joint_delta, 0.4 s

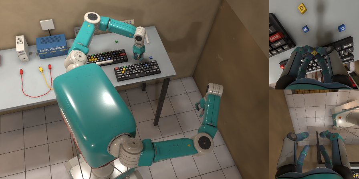R joints 74 39 -56 72 -103 98 107, 565 -211 934, 1 0 -100, -45 89 -1, 44, tips 0 -29 123, 29 0 124, 0 29 123, -29 0 123. L joints 67 68 -71 96 -93 79 48, 482 347 874, 1 0 -100, 99 11 1, 11, tips 0 12 122, 12 0 122, 0 -12 122, -13 0 122. Torso joints 427. Base. Camera -177 -582 2194, 32 45 -83, 86 -52 5

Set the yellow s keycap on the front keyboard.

R502500500499501501499501t500500500i500500500m500500500r500500500 L480584481751473474487489t500496498i494500497m500506497r506500497 T498 B500500500
